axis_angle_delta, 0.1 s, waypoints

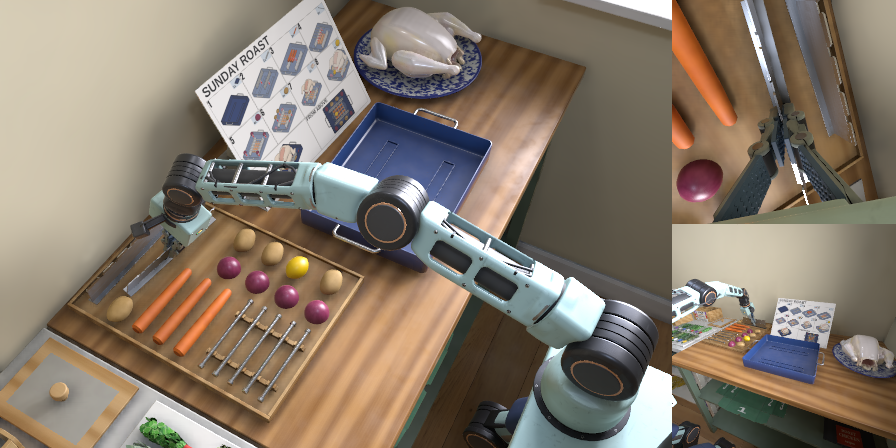R 822 38 45, 36 -5 -93, 92 -12 36, 1. Base. Camera 130 609 1148, 31 -55 -78, -87 -49 0

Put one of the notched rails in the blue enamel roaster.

position: 0.0 0.0 0.3; rotation: 0.07 -0.99 0.15 0.1; gripper: 0.0
base: 0.0 0.0 0.0
